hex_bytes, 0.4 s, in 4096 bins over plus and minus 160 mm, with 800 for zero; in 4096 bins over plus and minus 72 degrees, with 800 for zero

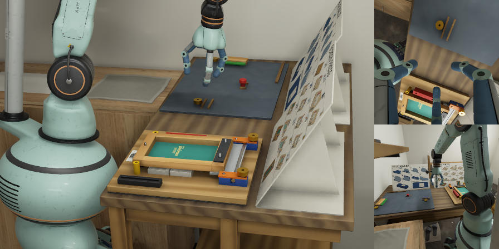R 29 621 1652, -15 99 6, 89 16 -42, 74, tips 0 -51 147, 36 21 147, -36 21 147. Base. Camera 766, -1 42 91, 100 3 0

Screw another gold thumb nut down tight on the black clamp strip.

BDE5868F071B7E170BB798008B68007857BD80187E7BE801800800800
